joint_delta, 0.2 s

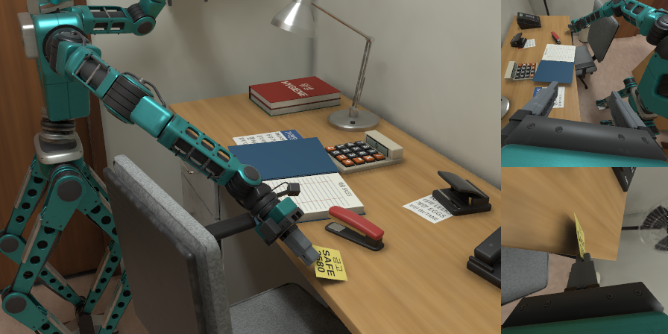R joints 75 78 -119 54 -142 20 4, 412 -802 789, 43 -67 -61, 33 -51 80, 2. L joints 77 18 -27 90 104 -105 149, 425 37 1170, -15 -75 -64, -96 26 -7, 94. Torso joints 144. Camera -98 -1781 1522, 33 84 -43, 93 -37 -2

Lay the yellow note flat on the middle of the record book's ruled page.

R535523504527528521442498
